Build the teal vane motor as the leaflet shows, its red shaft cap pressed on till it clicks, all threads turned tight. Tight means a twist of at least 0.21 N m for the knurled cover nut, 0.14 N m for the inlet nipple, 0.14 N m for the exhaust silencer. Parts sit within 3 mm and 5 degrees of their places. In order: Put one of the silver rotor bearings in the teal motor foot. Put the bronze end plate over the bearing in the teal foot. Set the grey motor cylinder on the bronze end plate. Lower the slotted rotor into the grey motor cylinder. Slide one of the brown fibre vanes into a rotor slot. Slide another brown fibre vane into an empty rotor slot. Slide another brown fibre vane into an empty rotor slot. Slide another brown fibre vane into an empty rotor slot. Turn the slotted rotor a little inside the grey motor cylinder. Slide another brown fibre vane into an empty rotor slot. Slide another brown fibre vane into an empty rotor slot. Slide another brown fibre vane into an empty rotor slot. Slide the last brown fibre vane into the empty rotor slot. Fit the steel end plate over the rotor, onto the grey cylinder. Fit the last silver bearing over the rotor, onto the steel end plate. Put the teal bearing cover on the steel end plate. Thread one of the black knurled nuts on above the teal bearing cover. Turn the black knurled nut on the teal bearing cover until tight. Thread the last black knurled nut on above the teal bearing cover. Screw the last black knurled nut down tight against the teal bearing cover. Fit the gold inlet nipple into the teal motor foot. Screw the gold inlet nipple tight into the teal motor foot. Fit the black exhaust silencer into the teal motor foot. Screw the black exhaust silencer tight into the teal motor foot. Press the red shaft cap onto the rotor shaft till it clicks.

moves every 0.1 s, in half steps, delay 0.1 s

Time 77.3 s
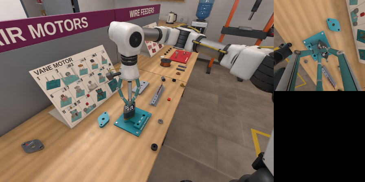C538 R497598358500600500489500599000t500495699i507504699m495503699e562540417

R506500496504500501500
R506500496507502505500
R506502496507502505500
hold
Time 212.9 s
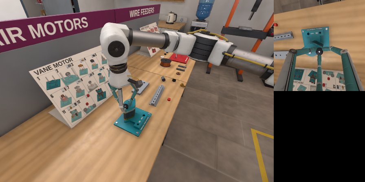C538 R493599355508599514411513456023t500482699i516509699m484509699e570538378

R501492498t500504499i495498499m504495498
R501486498500492500500t500501500i498499500m501498500
R501484498496454494500t500499500i501500500m499500500
R501486498493408489500t500499500i501500500m499501500
R501492496491372484500t500498500i501500500m498502500
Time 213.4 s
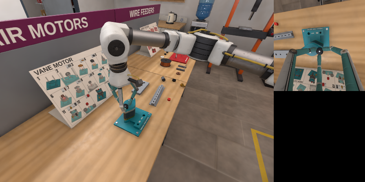C538 R493598355507599514414513452025t500481700i517510699m484509700e570537378

R501496496491354479500t500497500i501500500m498502500
R501498496489348479500t500497500i502501499m498501500
R501496496489346479500t500497500m498501500
R501498496489346479500i501501500
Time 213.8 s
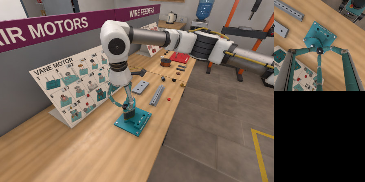C538 R493598355507599514469515406030t500478700i519510699m482511699e570536378

R503498499489346479500
R501498498489346479500
R501498498489346479500
R501496496489346479500
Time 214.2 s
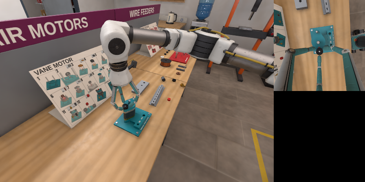C538 R493598355507599514550508414034t500476700i520511699m480512700e570535378

R501496496489346479500
R501496496489346479500
R501498496489346479500
R501498496489346479500
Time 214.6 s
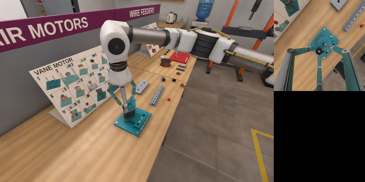C538 R493598355508599514598495479034t500476700i520511699m480512700e570535378

R501498496489346479500
R501496496489346479500
R501498498489346479500
R501498498489346479500
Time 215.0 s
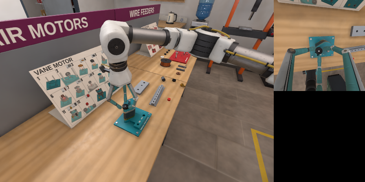C538 R493598355508599514580486559034t500476700i520511699m480512700e570534378

R501498498487346478500
R501498496487346478500
R501498496487346478500
R501498496489346479500
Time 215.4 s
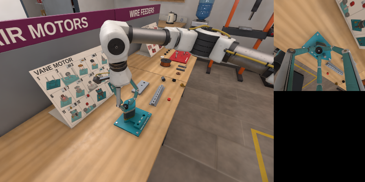C538 R493598355508599514508486599034t500476700i520511699m480512700e570534378

R501498496489346479500
R503500499489346479500
R503504499487346478500t500503500i499499501m502498500
R503506499487346478500t500505500i497498501m504497500
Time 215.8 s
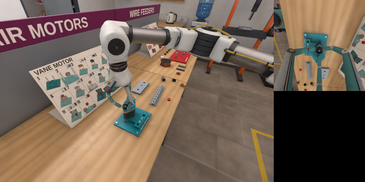C538 R493598355507599514431495572034t500476700i520511699m480512700e570533378

R501508496489352479500t500505500i496498500m504498500
R501506496492392486500t500501500i498499500m501500500
R501504496497444492500t500505498i493496497m506497498
R501500498501522503500t500506498i492495497m508496497
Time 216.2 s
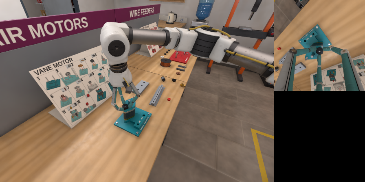C538 R493599355507599514400507502026t500481700i517510700m483509700e570534378

R501498498507588511500t500504499i494496498m506497498
R501498498510632519500m505497499
R501498496513652522500t500504499i494498499
R501498496513658522500m504496499
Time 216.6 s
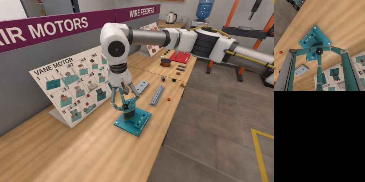C538 R493599355508599514404503529024t500482699i517509699m485509699e570534378

R501498498513660522500e500500500
R501498498513660522500i492498498m505495498
R501498498512660524500i493499498m504496498
R501498498512660524500
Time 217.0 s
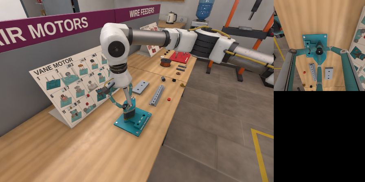C538 R493599355508599514460491591024t500482699i516509700m485509699e570534378

R501498498512662524500i494499498
R501498498513662522500i495498498
R501498498513662522500
R501498498513662522500
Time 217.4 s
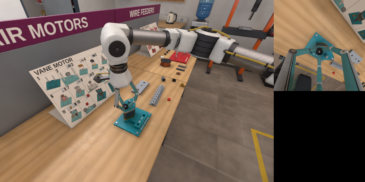C538 R493599355507599513545485588024t500482699i516510699m484509699e570535378

R501498498513662522500
R503498499513660522500
R503498499513660522500
R503498499513660522500
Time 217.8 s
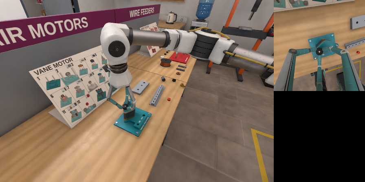C538 R493599355507599513597490521024t500482699i516510699m485509699e570536378

R501498498513662522500t500505499i493498498m504494498
R501498498513662522500i492499498m504492498
R501498498513662522500i494500499
R501498498513662522500i495501499m503491499
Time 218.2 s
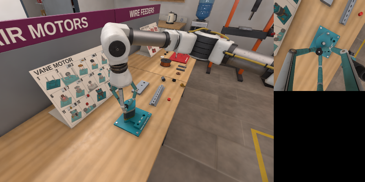C538 R493599355507599513579503439024t500482699i516508699m485511699e570536378

R501498498511654521500t500504499i494502499
R501498498509614516500t500505498i493501498m503490498
R501498498505566508500t500504499
Rt500503499
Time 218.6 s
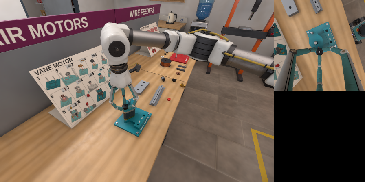C538 R493599355507599514509513401024t500482699i517509699m484510699e570537378

Rt500503499i491500498m507494497
Rt500504499i490500498m508494497
R501498496
R501496496t500503499i492500498m506495498
R501490496t500501500i497500500m502498500
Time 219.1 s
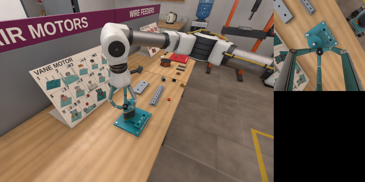C538 R493600355507599514497514401024t500483699i517509699m483509699e570538378

R501484496500494500500t500499500i501500500m499500500
R501484496498458495500t500499500i501501500m499500500
R501486496493414489500t500498500i502501500m499501500
R501494496491380484500t500497500i502501500m498502500
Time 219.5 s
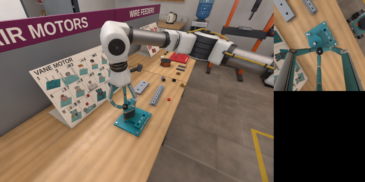C538 R493598355507599514507513401027t500482699i518509699m482509700e570537378

R501498498490364481500
R501498498491358479500t500498500i501501500
R503498499489362483500t500498500
R504502501480398497500m500501500
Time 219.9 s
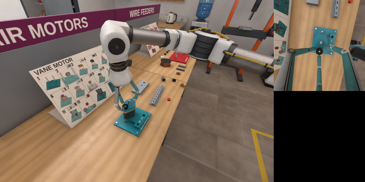C538 R493598355507599514572504430032t500478699i520511700m480511700e570536378

R507510505470440510500i500501500
R506512507472476513500
R505512504t500501501i497499500m503498500
R501506498492498505500t500504501i495497500m505497500
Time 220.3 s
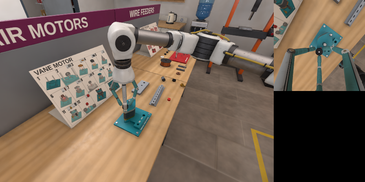C538 R493599355501600502591500459033t500477699i520511700m480512700e575539383

Rt500504500
Ri497498499m504498499
Rt500507497i491495496m510494496
Rt500508497i489494495m511493495
Rt500508497i488493495m512492495
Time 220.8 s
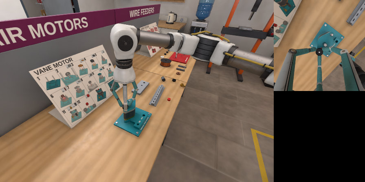C538 R493600355500600500591500460024t500482699i516509699m484510699e576540384

Rt500511496i484492494m515490494
R501498496500504500500t500513496i482491493m518488493
R501498496500520500500i481490493m519487492e502494501
R501498496500538500500t500514496i480490493m520487492
R501496496500554500500
R501498496500560500500i480492493m518485492
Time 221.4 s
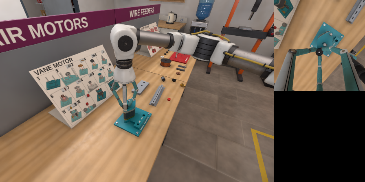C538 R493600355500600500588500452022t500483698i515507698m485511699e576540384

R501498498500562500500t500515495i476492491m519483491
R501498498500560500500t500517494i473492490m520481490
R501498498500558500500t500518493i470492488m521480489
R501498498500554500500t500518494i470493489
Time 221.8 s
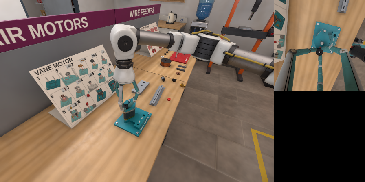C538 R493600355500600500568500427022t500483698i517505699m487512698e576539384

R501498498500552500500t500517494m519478489
R501498496500548500500i469493488m520476489
R501498496500544500500
R501498496500542500500i468495488m519475489
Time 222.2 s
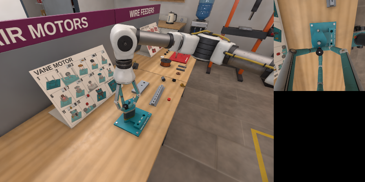C538 R493600355500600500545500411021t500484698i517505699m488512698e576540384

R501498498502538501500
R501498498502534501500t500518494i467497488m518474489
R501498498500524500500
Ri466498488m517473489
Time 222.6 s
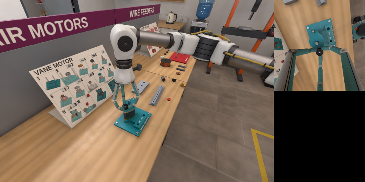C538 R493601355500600500526500403021t500484698i517505698m488512698e576540384

R501498498500508500500
Rt501517494i467499488m517472489
hold
Rt501517494i466500488m516471488
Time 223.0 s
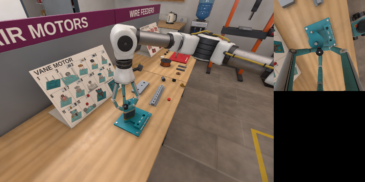C538 R493601355500600500520500402021t500484698i516506698m488512698e576540384

hold
R499498497500508500500t501518494i466498488m518472488
R499498497500514500500t501518494i467494487m521474488
R499498497500518500500t501519494i467493487
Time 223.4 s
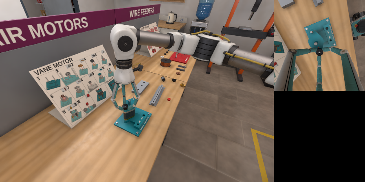C538 R493601355500600500519500402021t500483698i514509699m485509699e576540384

R499498497500520500500i467494487m521475487
hold
Rt501518494m521475488
hold
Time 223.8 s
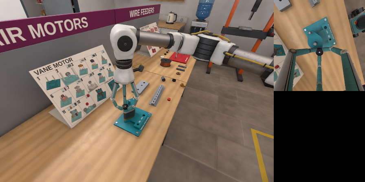C538 R493601355500600500511500401021t500483698i515509699m485509698e576540384

hold
Rt501513496i477493492m517484492
Rt500505499i491499498m505494498
Rt500499500i500501500m499500500
Rt500499500i500501500m498500500
Rt500498500i500502500m497500500
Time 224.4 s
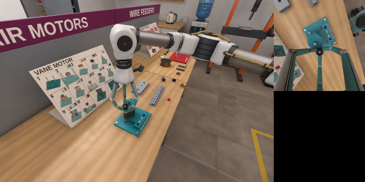C538 R493600355500600500510500400023t500483698i517509699m486510699e576540384

Rt500498500i500502500m498500500
Rt500497500i500502499m498500500
Rt500499500
R501492496
R503474497
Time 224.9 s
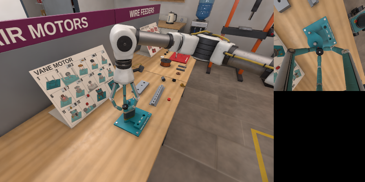C538 R493601355500600500509500400030t500479698i519511699m482511699e576540384

R506456502t500498500i502501500m497502500
R527452525502494501500t500497501i503501501
R550462555500488500500t500496501i503501501m497502501
R578478587500480500500
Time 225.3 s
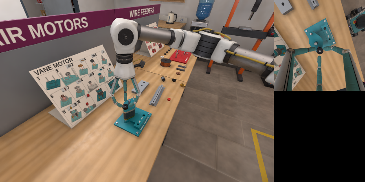C538 R494595357500600500510500401035t500477699i521512699m479512699e577538384

R597490612500474500500
R606498622500468500500t500499500
R609502625500464500500
R609502623500460500500i501501500
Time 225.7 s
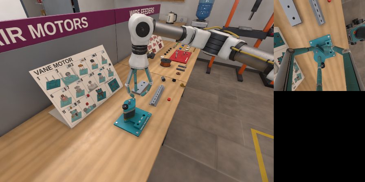C538 R508594374499600500524500403038t500475699i521512699m478513700e591538394

R611504624501456498500
R611506624501452498500
R611508626501448498500
R611510626501446498500
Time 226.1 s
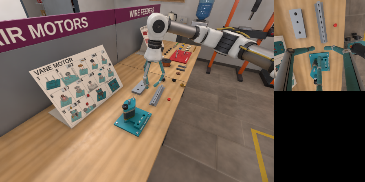C538 R525595394500600500547500412039t500474699i522513699m478513700e610539402

R611510626500444500500
R609512625502444501500e605502512
R609514625502446501500e598500507
R609518625502448501500
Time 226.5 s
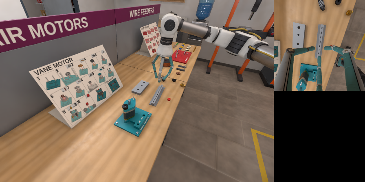C538 R542597415500600499571500429039t500474699i522513699m478513700e628541405

R609522623501450498500
R609528623501454498500
R608534620501458498500
R605540619502464501500
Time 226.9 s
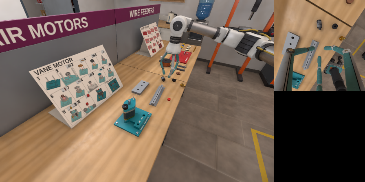C538 R559601435500600499587500451039t500474699i522513699m478513700e641541406

R599546611502468501500
R584550594502474501500
R564552569502480501500
R539556543
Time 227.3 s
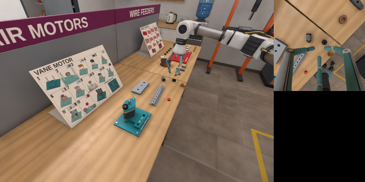C538 R574609452500600499594500466039t500474699i522513699m478513700e649543405

R522556521
R511542506
hold
R501506496
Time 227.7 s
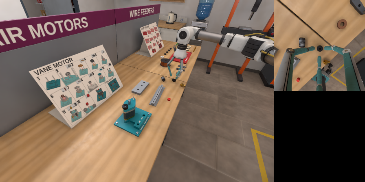C538 R578617457500600500595500469039t500474699i522513699m478513700e651544405

hold
R499498497500498500500
hold
hold
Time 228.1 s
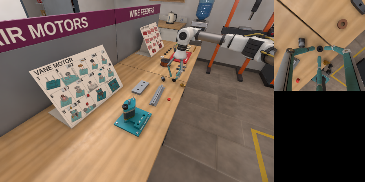C538 R577618457500600500595500470039t500474699i522513699m478513700e652545405

R501496496
hold
hold
R501494496
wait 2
R504506495
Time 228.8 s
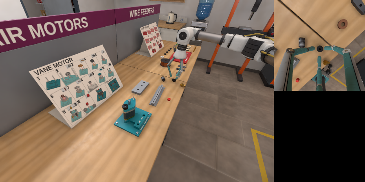C538 R577618456500600500595500470039t500474699i522513699m478513700e651545405

R507516494500502500500
R507528494
R504530495
R501528496
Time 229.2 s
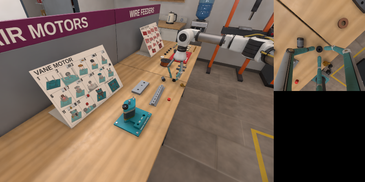C538 R578621456500600500595500470039t500474699i522513699m478513700e652545405

R501522498502500501500t500502500i498498500m503498500
R501514498t500508500i493496500m505497500
Rt500510500i491495500m505497500
R501502496t500504500i496498500m505497500
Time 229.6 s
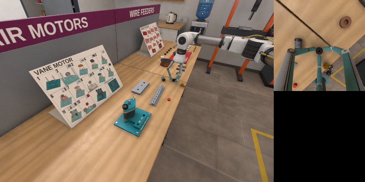C538 R578625456500600500595500469029t500480699i518510699m482511700e652546405

Rm502499499
R501498496t500510496i486491494m515491494
Rt500520493i475485489m524486490
hold
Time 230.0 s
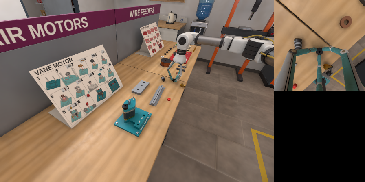C538 R578625456500600500595500469022t500483699i515509699m485509699e652546405

Ri476486489m523486490
hold
Ri476486490
R501492496
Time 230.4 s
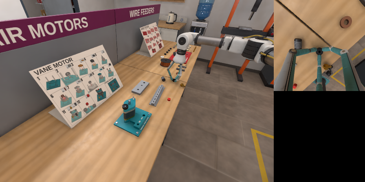C538 R578625456500600500595500469021t500483698i515509698m485509699e652546405

R500468496500498500500
R495440490500492500500
R475412469500470500500
R453398444500446500500e477480504
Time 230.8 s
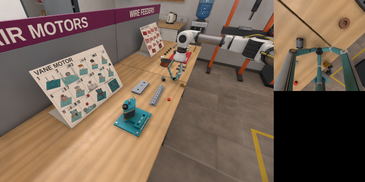C538 R578620456500600500596500472021t500483698i515509699m485509699e652545405

R427398417501418498500e464476505
R411406398501400498500
R400420385501382498500
R395430381498368499500
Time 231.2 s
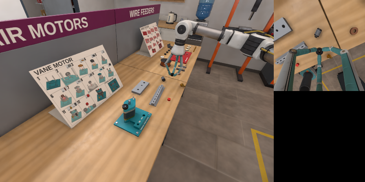C538 R567605444500600501599500514021t500483698i515509699m485509699e649542405

R395440381498356499500t500519493i475484489m525486489
R397448384498350499500t500522492i472482487m528484487
R400458387500346500500t500525490i468480484m532482485
R403464388500346500500t500526489i466479482m533480483
